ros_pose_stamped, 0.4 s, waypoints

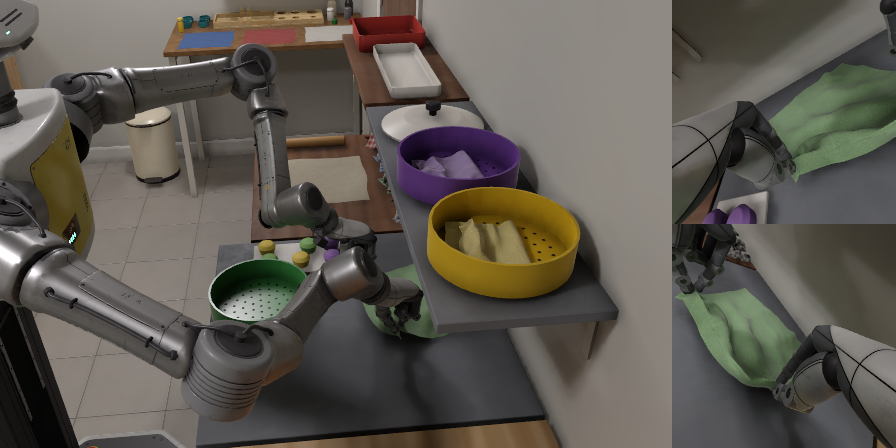R 712 -48 47, 8 2 -100, 84 53 8, 0, tips 17 43 133, 18 59 134, 7 48 68, -11 47 60. L 660 146 46, 8 2 -100, -96 -28 -8, 0, tips 17 -43 133, 18 -58 134, 7 -49 67, -11 -46 60. Base. Camera 524 -1027 919, 6 84 -54, 100 -9 -3
right_pose: {position: {x: 0.7117, y: -0.0482, z: 0.0466}, orientation: {x: 0.483, y: 0.875, z: 0.028, w: 0.030}}
right_gripper: {position: 0.0000}
right_thumb: {thumb_x: 0.0174, thumb_y: 0.0432, thumb_z: 0.1331}
right_index: {index_x: 0.0179, index_y: 0.0586, index_z: 0.1344}
right_middle: {middle_x: 0.0071, middle_y: 0.0483, middle_z: 0.0677}
right_ring: {ring_x: -0.0109, ring_y: 0.0469, ring_z: 0.0602}
left_pose: {position: {x: 0.6598, y: 0.1464, z: 0.0460}, orientation: {x: -0.800, y: 0.599, z: -0.025, w: 0.033}}
left_gripper: {position: 0.0000}
left_thumb: {thumb_x: 0.0174, thumb_y: -0.0432, thumb_z: 0.1331}
left_index: {index_x: 0.0178, index_y: -0.0582, index_z: 0.1342}
left_middle: {middle_x: 0.0071, middle_y: -0.0487, middle_z: 0.0672}
left_ring: {ring_x: -0.0108, ring_y: -0.0462, ring_z: 0.0601}
base: {forward: 0.0000, left: 0.0000, turn_left: 0.000}

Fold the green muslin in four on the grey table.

right_pose: {position: {x: 0.6979, y: -0.1100, z: 0.0601}, orientation: {x: 0.455, y: 0.888, z: 0.053, w: 0.046}}
right_thumb: {thumb_x: 0.0185, thumb_y: 0.0540, thumb_z: 0.1292}
right_index: {index_x: 0.0195, index_y: 0.0480, index_z: 0.1304}
right_middle: {middle_x: 0.0070, middle_y: 0.0484, middle_z: 0.0678}
right_ring: {ring_x: -0.0109, ring_y: 0.0470, ring_z: 0.0602}
left_pose: {position: {x: 0.6252, y: 0.0781, z: 0.0583}, orientation: {x: -0.816, y: 0.574, z: -0.038, w: 0.060}}
left_thumb: {thumb_x: 0.0185, thumb_y: -0.0537, thumb_z: 0.1291}
left_index: {index_x: 0.0192, index_y: -0.0479, index_z: 0.1302}
left_middle: {middle_x: 0.0070, middle_y: -0.0480, middle_z: 0.0679}
left_ring: {ring_x: -0.0107, ring_y: -0.0463, ring_z: 0.0600}
base: {forward: 0.0000, left: 0.0001, turn_left: 0.000}
